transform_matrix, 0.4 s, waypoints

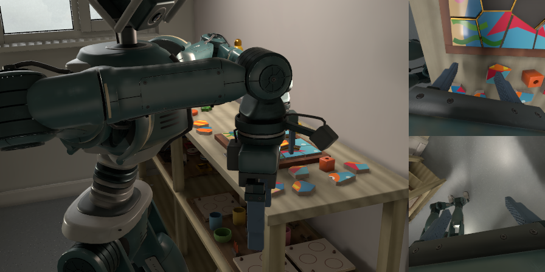R 357 -394 260, 0 0 -100, 0 -100 0, 110. L 338 352 73, 0 0 -100, 94 33 0, 74. Base. Camera 411 -993 597, -20 92 -33, 98 20 -3
right matrix: 1.000 -0.001 0.000 0.357 -0.001 -1.000 -0.001 -0.394 0.000 0.001 -1.000 0.260; gripper: 0.110
left matrix: -0.333 0.943 0.001 0.338 0.943 0.333 0.004 0.352 0.003 0.002 -1.000 0.073; gripper: 0.074
base: 0.000 0.000 0.000

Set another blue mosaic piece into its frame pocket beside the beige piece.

left matrix: -0.590 0.807 -0.005 0.340 0.807 0.590 0.002 0.239 0.004 -0.003 -1.000 0.059
